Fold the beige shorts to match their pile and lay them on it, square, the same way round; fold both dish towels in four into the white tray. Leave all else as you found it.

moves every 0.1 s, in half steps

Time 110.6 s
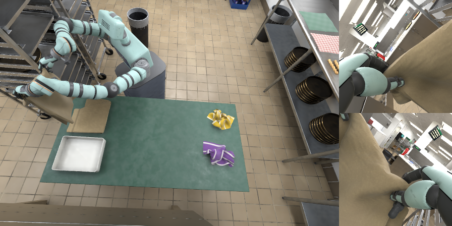C563 R339675399470591472412463472000t514553600i519565606m504528599e345662485 L336666352459591493591540492000t520449601i517435606m503440605e428679377

hold
hold
hold
hold
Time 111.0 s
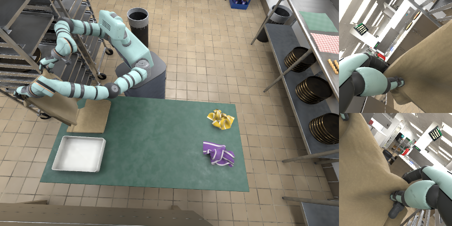C563 R340675398470591472412462472000t514553600i519565606m504528599e345662485 L337666351459591493591541492000t520449601i517435606m503440605e428679377

R501496506 L501496506500500500500
R502496504
hold
hold
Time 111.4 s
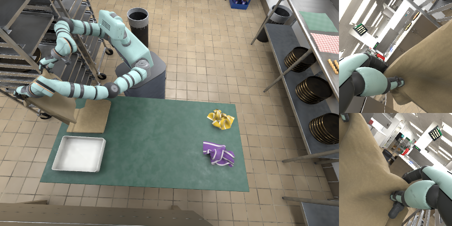C563 R340675398470591472412462472000t514553600i519565606m504528599e345662484 L337666351459591493591540491000t520449601i516435606m503440605e428679377

hold
hold
hold
hold
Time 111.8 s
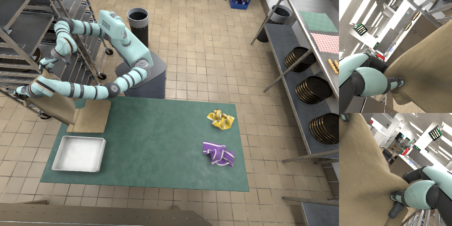C563 R340675398470591472412462472000t514553600i519565606m504528599e345662484 L337666351459591493591540491000t520449601i516435606m503440605e428679377

hold
hold
hold
hold
